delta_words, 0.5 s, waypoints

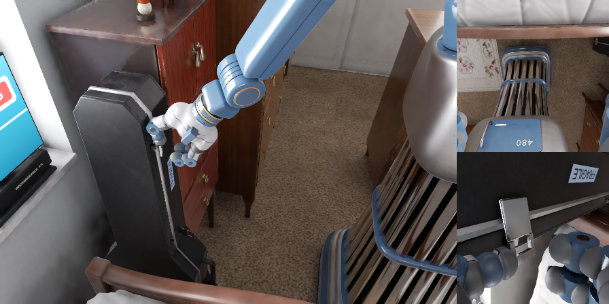R -117 439 528, -65 75 9, 75 66 -10, 22, tips 0 -23 108, 15 21 109, -15 21 109. L 445 201 239, 0 100 0, -97 0 26, 115, tips 0 72 116, 15 -71 117, -15 -71 117. Camera 1408, 1 65 76, 100 -1 0

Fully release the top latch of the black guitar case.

R right 27 down 5 away 23 ccw 18 tipleft 4 close 4t500504499i500500500m500500500 L right 0
